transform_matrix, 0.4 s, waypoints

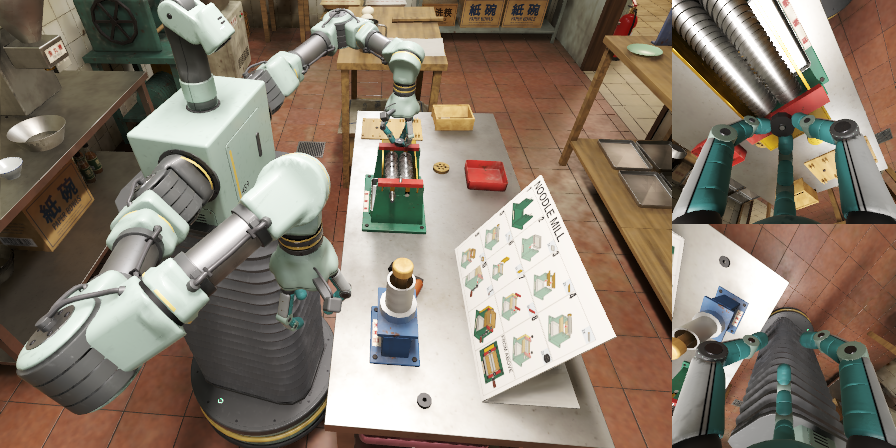R 347 -326 312, 0 0 -100, -98 -22 0, 42, tips 0 -29 146, 25 15 147, -25 15 146. L 386 394 179, 0 0 -100, -100 -9 0, 21, tips 0 18 146, 12 -18 145, -15 -6 145. Base. Camera 502 -679 853, -21 69 -69, 96 26 -3
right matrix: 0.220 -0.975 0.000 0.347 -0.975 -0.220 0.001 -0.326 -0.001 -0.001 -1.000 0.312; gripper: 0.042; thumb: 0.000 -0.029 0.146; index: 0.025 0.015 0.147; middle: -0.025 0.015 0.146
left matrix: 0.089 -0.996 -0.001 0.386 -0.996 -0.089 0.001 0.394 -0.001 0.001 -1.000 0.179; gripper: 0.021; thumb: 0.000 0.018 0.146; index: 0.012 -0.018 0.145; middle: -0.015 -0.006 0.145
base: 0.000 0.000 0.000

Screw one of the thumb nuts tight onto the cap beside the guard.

right matrix: 0.220 -0.975 0.001 0.347 -0.975 -0.220 0.002 -0.326 -0.002 -0.001 -1.000 0.312; thumb: 0.000 -0.030 0.146
left matrix: 0.065 -0.998 -0.002 0.386 -0.998 -0.065 0.004 0.392 -0.004 0.002 -1.000 0.179; gripper: 0.030; thumb: 0.000 0.023 0.145; index: 0.017 -0.020 0.145; middle: -0.020 -0.008 0.144
